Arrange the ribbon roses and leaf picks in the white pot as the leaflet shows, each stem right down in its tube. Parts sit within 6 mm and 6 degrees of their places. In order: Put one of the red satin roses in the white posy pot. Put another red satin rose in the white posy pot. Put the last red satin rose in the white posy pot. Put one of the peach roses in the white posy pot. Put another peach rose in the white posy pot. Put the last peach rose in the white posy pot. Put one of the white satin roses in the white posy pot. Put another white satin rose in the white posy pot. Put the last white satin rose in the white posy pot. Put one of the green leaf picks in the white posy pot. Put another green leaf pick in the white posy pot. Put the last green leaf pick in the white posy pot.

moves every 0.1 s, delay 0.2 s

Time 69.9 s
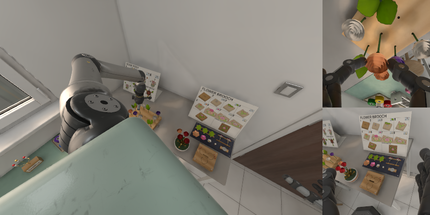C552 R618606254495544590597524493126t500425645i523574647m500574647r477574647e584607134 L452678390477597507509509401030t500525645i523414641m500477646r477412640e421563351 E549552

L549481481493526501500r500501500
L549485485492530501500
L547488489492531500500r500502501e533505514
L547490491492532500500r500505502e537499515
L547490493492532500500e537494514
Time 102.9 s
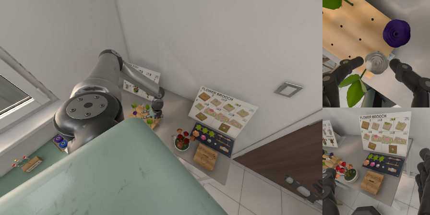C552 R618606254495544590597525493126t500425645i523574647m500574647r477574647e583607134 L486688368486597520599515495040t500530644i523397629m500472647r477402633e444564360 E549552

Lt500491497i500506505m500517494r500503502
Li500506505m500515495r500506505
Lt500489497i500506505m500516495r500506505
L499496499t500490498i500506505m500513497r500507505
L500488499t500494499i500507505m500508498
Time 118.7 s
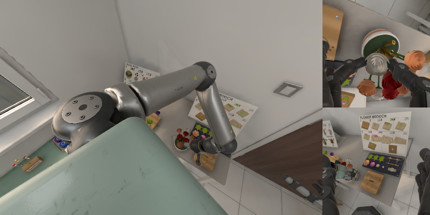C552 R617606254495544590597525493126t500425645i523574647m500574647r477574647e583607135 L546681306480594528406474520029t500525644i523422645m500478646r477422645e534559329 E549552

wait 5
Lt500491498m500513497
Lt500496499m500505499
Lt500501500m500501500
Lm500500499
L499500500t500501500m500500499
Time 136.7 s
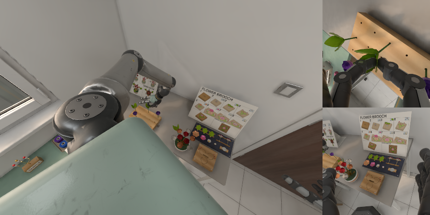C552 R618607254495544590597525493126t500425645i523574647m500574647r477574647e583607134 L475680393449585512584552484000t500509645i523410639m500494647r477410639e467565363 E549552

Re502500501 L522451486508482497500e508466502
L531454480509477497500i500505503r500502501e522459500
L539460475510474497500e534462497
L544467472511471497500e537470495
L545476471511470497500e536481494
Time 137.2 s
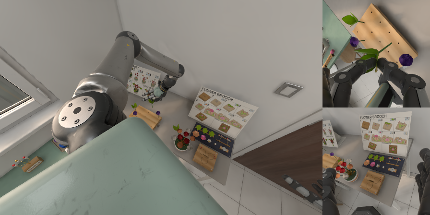C552 R618606254495544590597525493126t500425645i523574647m500574647r477574647e583607134 L487654385451587508587547517000t500509645i523416643m500494647r477416643e466548364 E549552

L545482471511469497500e539486492
L543488472511470498500e539488490
L544490472511469498500r500502501e541486487
L543494472511469498500e541489485
L543496473511469498500e539494484
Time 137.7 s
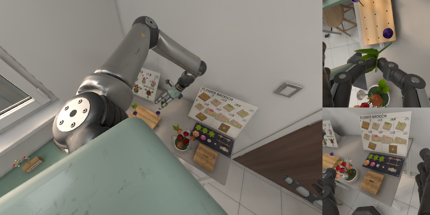C552 R618607254495544590597525493126t500425645i523574647m500574647r477574647e583607134 L512643370453588501564533570000t500509645i523418644m500494647r477417643e485537360 E549552

L543498472510469499500e536502485
L542500472510468499500e533504485
L540503473510469500500e533508484
L540505473510469500500e533508482
L541507472510469501500e534509479
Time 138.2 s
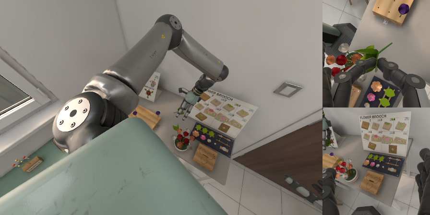C552 R618606254495544590597525493126t500425645i523574647m500574647r477574647e583607135 L535642355457590493513514598000t500509645i523418644m500494647r477418644e504534352 E549552

L543509470510468501500
L542512469509469502500e533519476
L541515469509469502500e534521472
L542519467509469502500e534529469
Re501499501 L539525467508470503500e533532464
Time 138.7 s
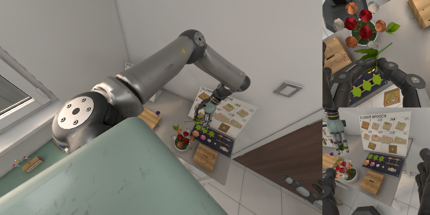C552 R618606254495544590597525493126t500425645i523574647m500574647r477574647e583607135 L559647339460591485456495590000t500509645i523418644m500494647r477418644e522540341 E549552

L531534468507473503500e529536463
L522539471506477503500
L505538480505482502500
L488534490503489500500
L483525498501495499500
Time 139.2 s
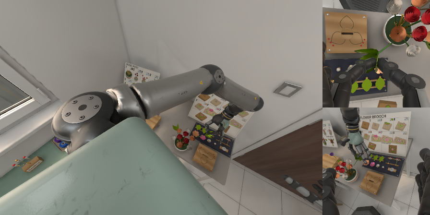C552 R617606254495544590597525493126t500425645i523574647m500574647r477574647e582607135 L576662323463591479421482559000t500509645i523418644m500494647r477418644e538559323 E549552

L485514501
L490507500500500500500
hold
hold
hold
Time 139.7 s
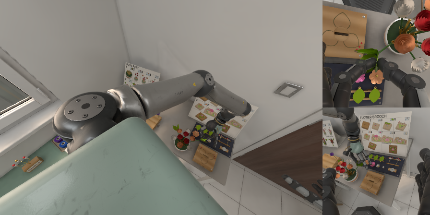C552 R617606254495544590597525493126t500425645i523574647m500574647r477574647e583607134 L571675320465591478416480550000t500509645i523418644m500494647r477418644e534566326 E549552

hold
hold
L497499501
L496498501
hold
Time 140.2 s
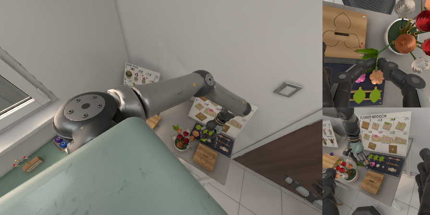C552 R617606254495544590597525493126t500425645i523574647m500574647r477574647e582607135 L571675320465591478416480550000t500509645i523418644m500494647r477418644e534566327 E549552

hold
hold
L495501502499499498500
L493502504498499496500
L492503504498499497500
L492503501
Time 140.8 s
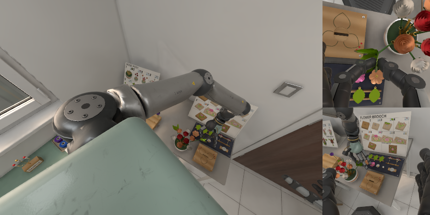C552 R617607254495544590597525493126t500425645i523574647m500574647r477574647e582607135 L570674321465591478416480550000t500509645i523418644m500494647r477418644e533566329 E549552

L492505500
L492506499
L490508500
L488509501
L488508501
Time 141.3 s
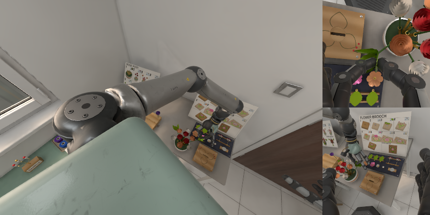C552 R617606254495544590597525493126t500425645i523574647m500574647r477574647e582607135 L567677322468592475415484549000t500509645i523418644m500494647r477418644e529567334 E549552

L490506501
L492505501
L494504500
L495503500
hold
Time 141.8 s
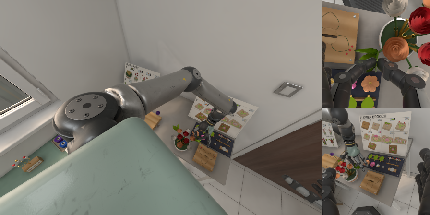C552 R617606254495544590597525493126t500425645i523574647m500574647r477574647e583607135 L563681322468592475415484549000t500509645i523418644m500494647r477418644e526569336 E549552

hold
L498499500
hold
L498500500
hold
L498499500
hold
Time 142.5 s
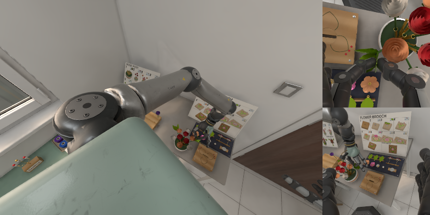C552 R617607254495544590597525493126t500425645i523574647m500574647r477574647e582607135 L562682322468592475415484549000t500509644i523418644m500494647r477418644e525569337 E549552

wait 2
Lt500491496r500501500
Lt500496498m500508496
Lt500501500m500500501r500499500
Lm500499500r500499500
hold
Lt500501500m500500499
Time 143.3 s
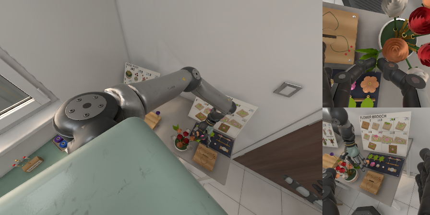C552 R617606254495544590597525493126t500425645i523574647m500574647r477574647e582607135 L562682322468592475415484549000t500510645i523418644m500493647r477419644e525569337 E549552

Lt500502500m500499499
Lt500506500i500497499m500495499r500498498
Lt500509500i500489493m500490499r500490494
Lt500507500i500486490m500492500r500484490
Lt500504500i500488491m500495500
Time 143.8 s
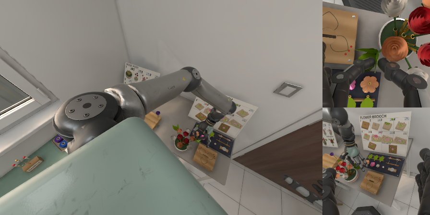C552 R617606254495544590597525493126t500425645i523574647m500574647r477574647e582607135 L562682322468591475415483549004t500512645i523417644m500491647r477418644e525569336 E549552

Lt500501500i500490492m500499500r500491493
Li500492494r500493494
L500495501
L502489503
L502481506i500499499r500498498
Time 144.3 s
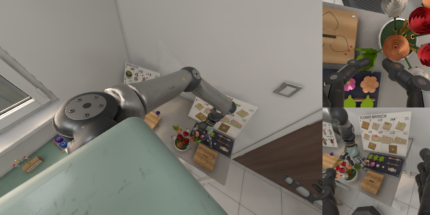C552 R617606254495544590597525493126t500425645i523574647m500574647r477574647e582607135 L562682322468592475415483549017t500518645i523402633m500483646r477402634e525569336 E549552

L498476510500501499500t500501500m500499500
L483477517499509498500t500504500m500496500
L466483524497519496500
L456488527496527494500t500503500i500498498
L455491526495530494500e472477523
